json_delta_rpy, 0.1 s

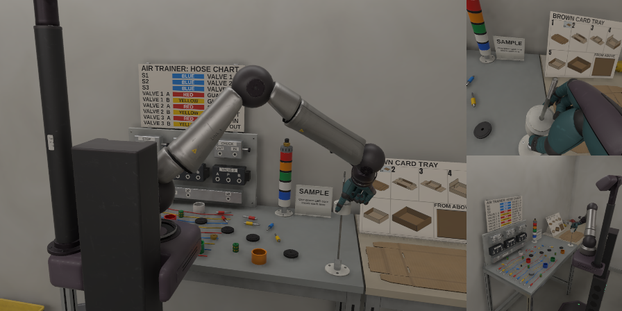R 382 -473 218, 18 39 -90, 90 -43 0, 31, tips 15 13 124, 15 75 125, 6 44 69, -10 41 62, -21 40 56. Base. Camera -793 -395 641, 95 21 -24, 22 -98 1

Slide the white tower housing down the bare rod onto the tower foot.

{"arm": {"position": {"x": -0.3, "y": -0.1, "z": -22.7}, "grip": 0.16}}
